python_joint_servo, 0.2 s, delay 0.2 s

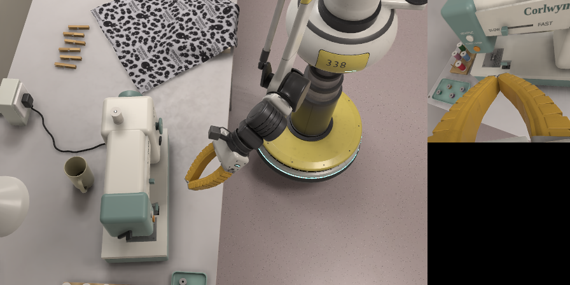R joints 25 49 157 146 -49 55, 603 -395 184, 40 -66 -63, -90 -43 -12, 0. Torso joints 184. Camera 1058 -271 1321, -45 -6 -89, -10 99 -2
arm.servo_j([0.443, 0.864, 2.746, 2.545, -0.863, 0.968])
arm.gripper.move(0.000)
torso.move(0.184)

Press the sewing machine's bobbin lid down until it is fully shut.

arm.servo_j([0.473, 0.920, 2.696, 2.624, -0.953, 0.920])
